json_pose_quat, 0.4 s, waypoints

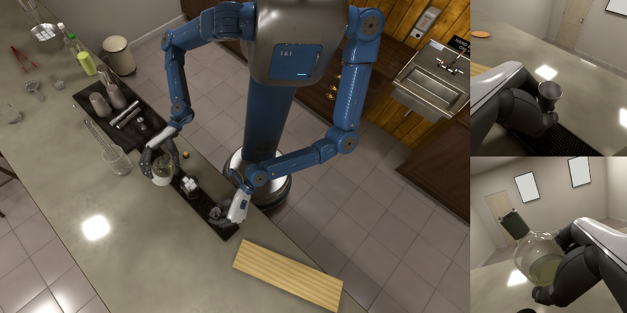R 521 -529 221, 83 14 -54, 33 -91 26, 81, tips 21 16 177, 30 116 178, 5 119 178, -18 120 173, -39 115 155. L 665 -321 70, 7 -74 -67, -100 -8 0, 0, tips 22 -54 175, 23 -79 177, 9 -62 103, -14 -57 91, -30 -56 82. Camera 1013 -256 1267, -48 2 -88, 0 100 3
{"right": {"position": [0.521, -0.529, 0.221], "rotation": [0.034, 0.851, 0.211, 0.479], "gripper": 0.081, "thumb": [0.021, 0.016, 0.177], "index": [0.030, 0.116, 0.178], "middle": [0.005, 0.119, 0.178], "ring": [-0.018, 0.120, 0.173], "little": [-0.039, 0.115, 0.155]}, "left": {"position": [0.665, -0.321, 0.070], "rotation": [0.273, 0.673, -0.619, 0.299], "gripper": 0.000, "thumb": [0.022, -0.054, 0.175], "index": [0.023, -0.079, 0.177], "middle": [0.009, -0.062, 0.103], "ring": [-0.014, -0.057, 0.091], "little": [-0.030, -0.056, 0.082]}}

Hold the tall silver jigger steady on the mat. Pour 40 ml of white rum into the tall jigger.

{"right": {"position": [0.589, -0.510, 0.268], "rotation": [0.055, 0.833, 0.346, 0.429], "gripper": 0.066, "thumb": [0.024, 0.047, 0.173], "index": [0.030, 0.099, 0.176], "middle": [0.006, 0.109, 0.177], "ring": [-0.018, 0.117, 0.173], "little": [-0.039, 0.114, 0.155]}, "left": {"gripper": 0.003, "thumb": [0.022, -0.049, 0.177], "index": [0.022, -0.084, 0.178], "middle": [0.009, -0.062, 0.106], "ring": [-0.014, -0.057, 0.094], "little": [-0.030, -0.055, 0.084]}}
